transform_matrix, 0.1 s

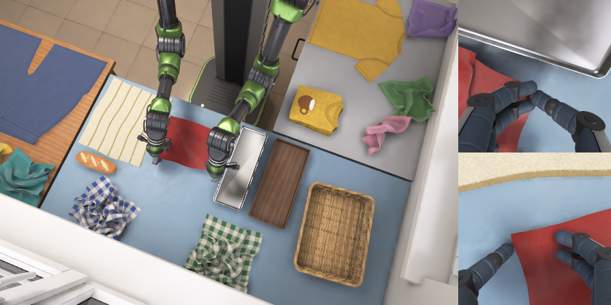R 605 -91 18, 0 0 -100, -100 0 0, 50, tips 0 -34 146, 12 33 147, -12 33 147. L 608 158 88, 0 -6 -100, 98 21 -1, 0, tips 0 5 142, 12 -6 144, -12 -5 144. Base. Camera 784 273 1268, -22 -7 -97, -36 93 1
right matrix: -0.001 -1.000 -0.001 0.605 -1.000 0.001 -0.001 -0.091 0.001 0.001 -1.000 0.018; gripper: 0.050; thumb: 0.000 -0.034 0.146; index: 0.012 0.033 0.147; middle: -0.012 0.033 0.147
left matrix: -0.212 0.977 0.001 0.608 0.975 0.212 -0.064 0.158 -0.063 -0.012 -0.998 0.088; gripper: 0.000; thumb: 0.000 0.005 0.142; index: 0.012 -0.006 0.144; middle: -0.012 -0.005 0.144
base: 0.000 0.000 0.000

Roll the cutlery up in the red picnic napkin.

right matrix: -0.002 -1.000 -0.001 0.605 -1.000 0.002 -0.001 -0.091 0.001 0.001 -1.000 0.015
left matrix: -0.212 0.977 0.002 0.608 0.975 0.212 -0.064 0.158 -0.063 -0.012 -0.998 0.088; thumb: 0.000 -0.002 0.138; index: 0.012 -0.001 0.141; middle: -0.012 0.000 0.142
